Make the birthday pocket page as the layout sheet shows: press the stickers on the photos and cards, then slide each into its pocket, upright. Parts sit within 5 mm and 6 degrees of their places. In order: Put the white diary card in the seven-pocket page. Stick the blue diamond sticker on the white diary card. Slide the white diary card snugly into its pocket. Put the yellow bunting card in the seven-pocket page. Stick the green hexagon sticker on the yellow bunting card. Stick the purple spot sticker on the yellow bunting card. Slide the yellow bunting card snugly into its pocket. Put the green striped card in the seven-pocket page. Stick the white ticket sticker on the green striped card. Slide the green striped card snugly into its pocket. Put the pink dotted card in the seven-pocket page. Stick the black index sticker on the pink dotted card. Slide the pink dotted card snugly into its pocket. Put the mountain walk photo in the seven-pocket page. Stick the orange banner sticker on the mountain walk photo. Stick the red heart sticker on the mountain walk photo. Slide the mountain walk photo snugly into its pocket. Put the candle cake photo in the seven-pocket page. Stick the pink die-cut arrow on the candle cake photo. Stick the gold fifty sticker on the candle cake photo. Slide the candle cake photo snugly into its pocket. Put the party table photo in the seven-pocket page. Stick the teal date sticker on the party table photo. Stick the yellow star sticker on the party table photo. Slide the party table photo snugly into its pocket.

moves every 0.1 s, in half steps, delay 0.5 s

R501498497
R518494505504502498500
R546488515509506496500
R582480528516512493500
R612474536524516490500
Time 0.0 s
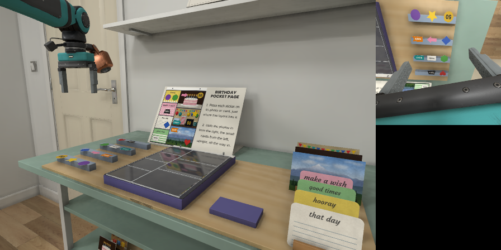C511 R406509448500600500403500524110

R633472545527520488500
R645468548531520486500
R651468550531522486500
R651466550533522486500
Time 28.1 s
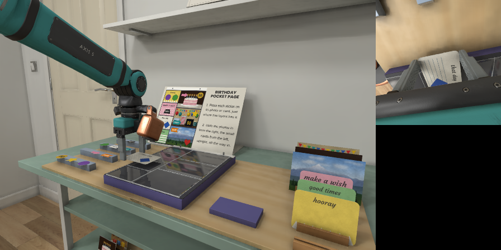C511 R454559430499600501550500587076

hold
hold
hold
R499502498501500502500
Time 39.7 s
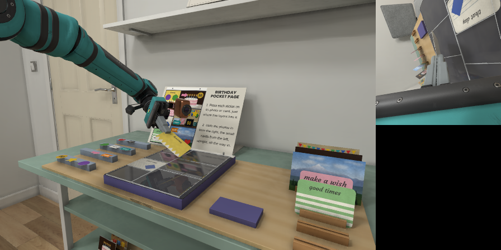C511 R483542435545554429457583536000

hold
hold
R495516502502502504500
R489532505502502505500
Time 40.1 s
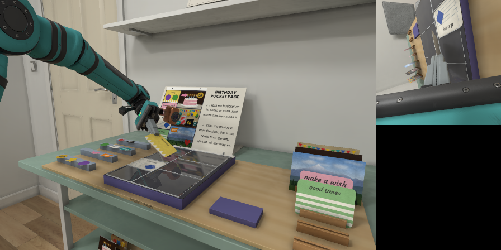C511 R472546445543553427449581528000

R486544508503502507500
R484546507503500507500
R485548506504500509500
R489548505504500509500
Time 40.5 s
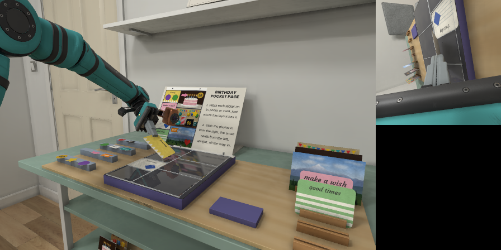C511 R472547445543553427449581528000

R492542501506500508500
R497534499505500507511
R499526498
R503522497502500504515
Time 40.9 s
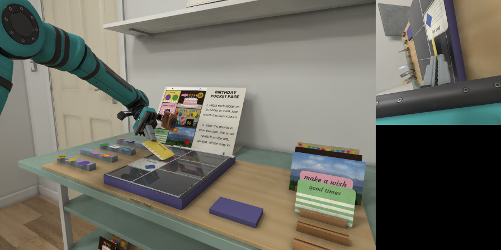C511 R469553447541555427447579530003

R503516497
R501510497
R501506497
hold
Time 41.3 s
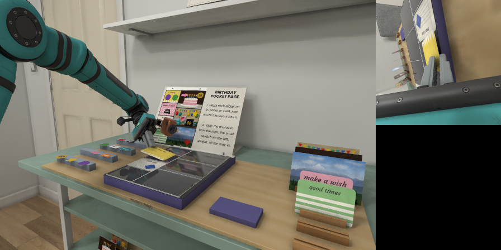C511 R468559447539557428445577531016

hold
R499498498
hold
hold
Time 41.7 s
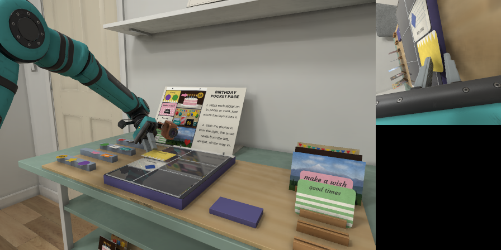C511 R469562447538557428444577531022

R482484514504502498500
R466470528508508499500
R452462536516518497500
R446460532524528496500
R445462528528536494500
R446462526532540493500
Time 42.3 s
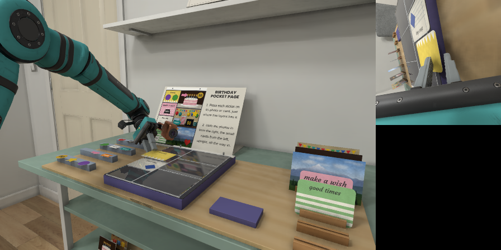C511 R469562447538558428444577531022

R446466526533542495500
R444470527534544494539
R442478527534544494500
R438486529534542494500
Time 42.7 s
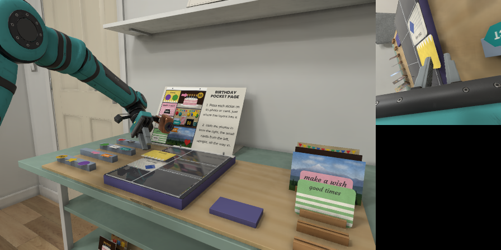C511 R462558452533563430448574542022

R437494532534542494500
R436500532533542495500
R436504534534542494500
R436506534533542495500
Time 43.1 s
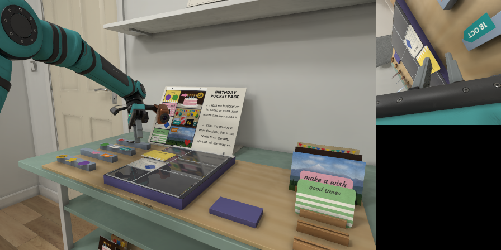C511 R454553456520574436463567565039

R436506534534542494500
R436504534534542494500
R436502534534542494500
R437502536534542494500
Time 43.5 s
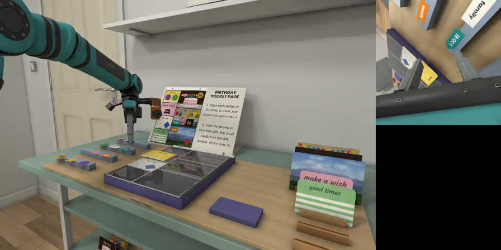C511 R444552461510584446482554582061

R437504536535542496500
R439504535535542496500
R441502535534542494500
R442502536534542494500
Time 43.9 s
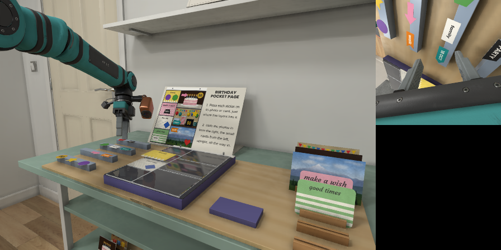C511 R434553467503592461503539592061

R442504536534540494500
R446510532533538495500
R460524524524528496500
R473536514516518497500
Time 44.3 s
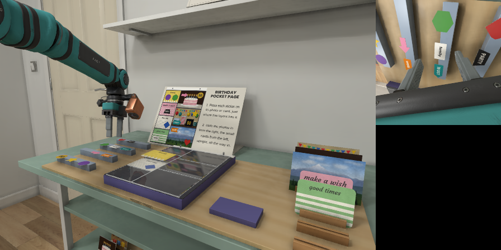C511 R425554472499597478525522594061

R488530507
R495520502504504500500
hold
R499500498
